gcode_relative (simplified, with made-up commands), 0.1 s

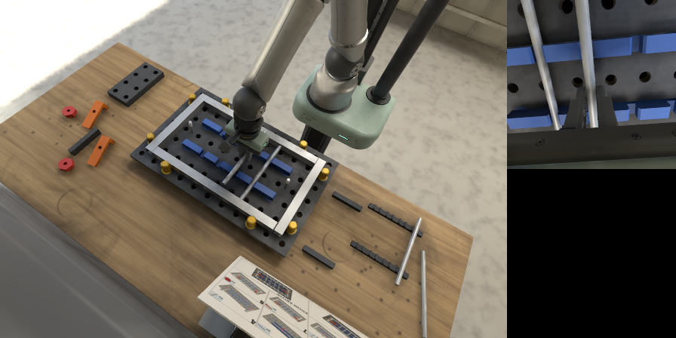R 443 -104 86, 0 0 -100, -2 -100 0, 11. Base. Camera 838 110 807, -45 -21 -87, -52 85 7

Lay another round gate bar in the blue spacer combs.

G91 G1 X0.3 Y0.0 Z-4.0 A0.0 B1.4 C0.0 S0.0
